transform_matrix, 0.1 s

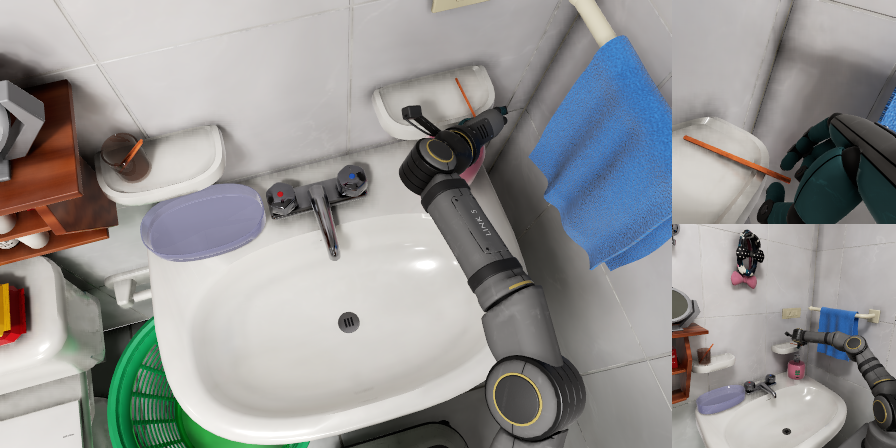R 689 -237 209, 51 -25 -82, 4 -95 31, 7, tips 14 25 91, 15 54 92, 5 37 62. Camera 285 112 966, 36 -9 -93, -27 -96 -1
matrix: 0.857 0.036 0.514 0.689 0.188 -0.950 -0.248 -0.237 0.480 0.310 -0.821 0.209; gripper: 0.007; thumb: 0.014 0.025 0.091; index: 0.015 0.054 0.092; middle: 0.005 0.037 0.062

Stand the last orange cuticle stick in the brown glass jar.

matrix: 0.857 0.036 0.514 0.689 0.189 -0.950 -0.248 -0.238 0.479 0.310 -0.821 0.209; gripper: 0.003; thumb: 0.015 0.029 0.091; index: 0.016 0.048 0.092
